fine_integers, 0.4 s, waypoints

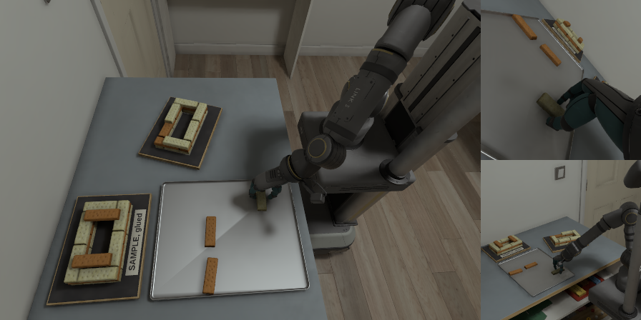R 358 239 18, 1 0 -100, 100 -5 1, 19, tips 13 17 105, 13 61 106, 5 37 62. Base. Camera 472 525 631, -9 -54 -83, -100 7 6
35799,23875,1761,22749,21553,200,1884,1276,1739,10475,1257,6089,10575,515,3677,6204,0,0,0

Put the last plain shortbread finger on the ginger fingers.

35799,23876,1769,22749,21552,203,905,1282,2220,10380,1258,5240,10491,511,3651,6154,-1,1,0
